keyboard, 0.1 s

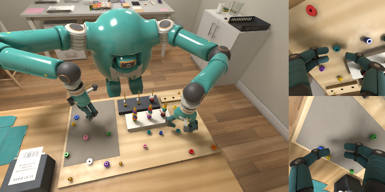R -235 548 382, 1 100 0, 78 -1 -62, 31, tips 0 -25 129, 12 24 131, -12 24 130. L 189 579 337, 2 100 0, -98 2 19, 37, tips 0 28 129, 12 -26 131, -12 -26 130. Base. Camera 622, 4 74 67, 100 -5 0

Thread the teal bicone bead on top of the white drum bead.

R> a18 f8 s6
